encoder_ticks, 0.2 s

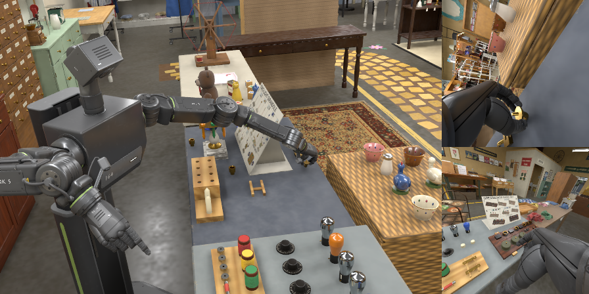R joints 3 112 8 112 100 -49 64, 501 -359 399, 21 44 -87, 90 -44 0, 53, tips 12 -5 104, 12 84 105, 5 37 62, -8 34 55, -18 33 50. L joints 68 57 -100 40 52 -48 47, 511 680 37, -32 33 -89, -72 -69 0, 22, tips 13 -21 105, 20 -54 106, 5 -56 105, -8 -34 55, -18 -33 50. Torso joints 701. Base. Camera 1026 -858 961, -46 76 -46, 87 49 -7
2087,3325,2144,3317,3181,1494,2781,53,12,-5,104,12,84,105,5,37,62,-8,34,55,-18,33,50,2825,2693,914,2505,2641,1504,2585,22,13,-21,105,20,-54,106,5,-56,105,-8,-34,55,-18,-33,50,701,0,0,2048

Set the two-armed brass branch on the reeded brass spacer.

2087,3326,2144,3317,3182,1493,2781,53,12,-5,104,12,83,105,5,37,61,-8,34,55,-18,33,49,2825,2693,914,2505,2641,1504,2585,6,13,-28,103,20,-49,105,5,-53,104,-8,-34,56,-18,-33,50,701,0,0,2048
